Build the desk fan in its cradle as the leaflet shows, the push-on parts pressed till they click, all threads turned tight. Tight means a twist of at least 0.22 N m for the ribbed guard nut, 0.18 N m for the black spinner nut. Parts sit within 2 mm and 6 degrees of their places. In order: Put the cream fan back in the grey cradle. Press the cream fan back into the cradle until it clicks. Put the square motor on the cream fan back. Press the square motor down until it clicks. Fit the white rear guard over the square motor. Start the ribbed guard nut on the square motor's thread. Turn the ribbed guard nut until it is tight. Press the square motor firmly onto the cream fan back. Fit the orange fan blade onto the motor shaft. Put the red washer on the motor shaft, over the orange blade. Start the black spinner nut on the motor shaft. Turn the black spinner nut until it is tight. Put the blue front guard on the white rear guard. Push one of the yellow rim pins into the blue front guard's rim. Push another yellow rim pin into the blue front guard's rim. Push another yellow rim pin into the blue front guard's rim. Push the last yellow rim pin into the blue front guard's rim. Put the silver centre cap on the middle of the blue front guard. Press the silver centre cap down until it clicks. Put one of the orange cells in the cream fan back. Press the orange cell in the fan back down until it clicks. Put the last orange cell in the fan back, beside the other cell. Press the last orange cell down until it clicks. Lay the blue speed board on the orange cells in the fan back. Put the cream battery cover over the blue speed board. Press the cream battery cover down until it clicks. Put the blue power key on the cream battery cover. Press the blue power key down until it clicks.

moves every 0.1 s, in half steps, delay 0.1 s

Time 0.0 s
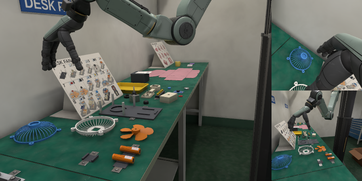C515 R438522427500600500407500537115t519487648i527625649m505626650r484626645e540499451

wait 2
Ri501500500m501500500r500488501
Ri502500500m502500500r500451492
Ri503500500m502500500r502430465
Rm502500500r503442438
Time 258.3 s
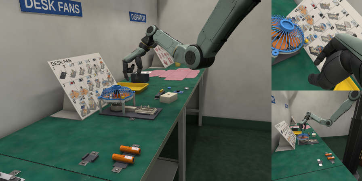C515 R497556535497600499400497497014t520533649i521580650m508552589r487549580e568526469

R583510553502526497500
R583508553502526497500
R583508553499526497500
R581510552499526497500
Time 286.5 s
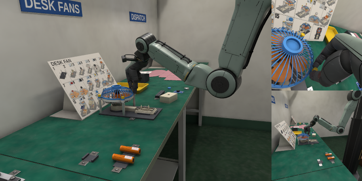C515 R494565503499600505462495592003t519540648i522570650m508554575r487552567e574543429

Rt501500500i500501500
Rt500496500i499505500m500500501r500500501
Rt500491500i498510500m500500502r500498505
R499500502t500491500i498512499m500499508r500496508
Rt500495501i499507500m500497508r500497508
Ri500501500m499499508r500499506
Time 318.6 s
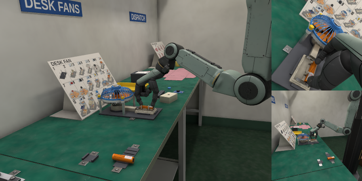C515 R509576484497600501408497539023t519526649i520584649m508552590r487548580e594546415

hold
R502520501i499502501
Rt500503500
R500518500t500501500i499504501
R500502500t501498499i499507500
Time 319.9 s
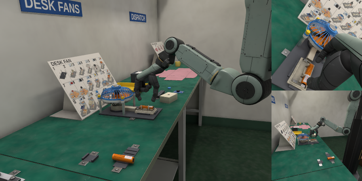C515 R509571484498600500408498539028t520523648i519590650m508552590r487548580e592546417

Rt500504501i501495500
Rt500503500i501495499m500500499r500500499
Rt500501500i500498500m500501500
Rt500501500i500499500
Rt500506499i500495499m500500499r500500499
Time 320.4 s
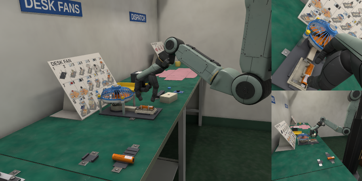C515 R509571484498600500408498539024t520526649i520586650m508553589r487548579e592546417

Rt500501500i500499500m500500501r500500501
Rm500500501r500500501
Rm500500501
R500502500
R500510500
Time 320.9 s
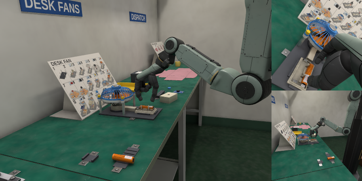C515 R509571484498600500408498539022t520527649i520585650m508552590r487548580e593546417

R500520500
R500524500
R502522501
R502520501
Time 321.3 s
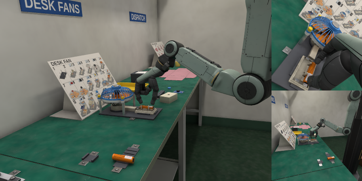C515 R509576485498600500408498539022t520527649i520585650m508552590r487548580e594546416

R500518500
R500520500i499500500
R500526500t500501500
Ri499501500
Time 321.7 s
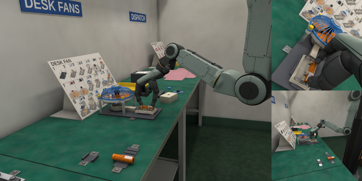C515 R509576485496600501408496539023t519526649i520584650m508552590r487548580e594546415

R502526501t500502500
Rt500503500
Ri499502501
R502524501
R502508501t500502500
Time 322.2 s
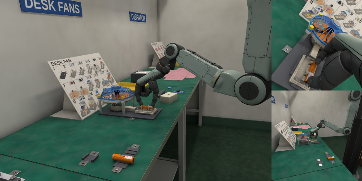C515 R509576484497600501408497539023t519527649i520584650m508552590r487548580e594546415

R502490501t500499500i499504501
R499474502t501497500i500504500
R500464500t500496500
R501476498t500498500
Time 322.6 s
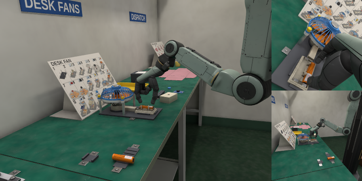C515 R509572485498600500408498539027t519525649i520588650m508552590r487548580e593546417

hold
hold
hold
hold
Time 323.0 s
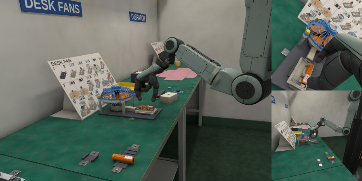C515 R509571485498600500408498539028t519524649i520589650m508552590r487548580e592546417

R497480482t500499500i500501500
R490464459t500495500i500504500
R484472430t500492500i500508500
R480492406t500490500i499510500
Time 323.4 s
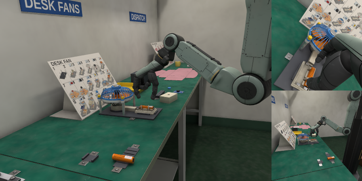C515 R507566473498600501408498539036t519518649i520595650m508552590r487548580e594546415

R476500397t500489500i499511500
R477500395498500499500t500490500i500509500
R477500399
R476500401
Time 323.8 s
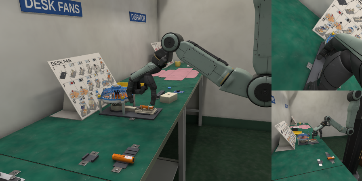C515 R502566453499600501408498539052t519507649i519605650m508552590r487548580e602546410

R478500402
R478500405
R478500405498500499500
R478500405
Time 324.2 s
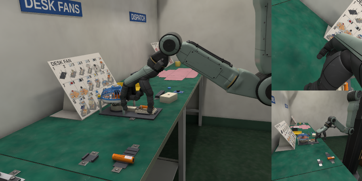C515 R497565432499600501408499540053t519507649i519605650m508552590r487548580e604546412

R478502405
R477500404
R477500399
R475500398498498499500
